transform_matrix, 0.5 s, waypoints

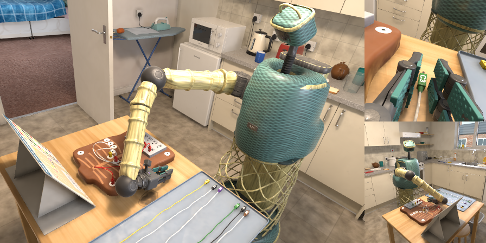R 636 -117 32, -96 -10 -27, -11 99 0, 20. Base. Camera 1241 535 846, -61 -60 -51, -75 65 12
matrix: -0.271 -0.106 -0.957 0.636 -0.025 0.994 -0.103 -0.117 0.962 -0.004 -0.272 0.032; gripper: 0.020
base: 0.000 0.000 0.000

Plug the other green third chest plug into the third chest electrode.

matrix: -0.273 -0.106 -0.956 0.636 -0.025 0.994 -0.103 -0.117 0.962 -0.004 -0.274 0.026
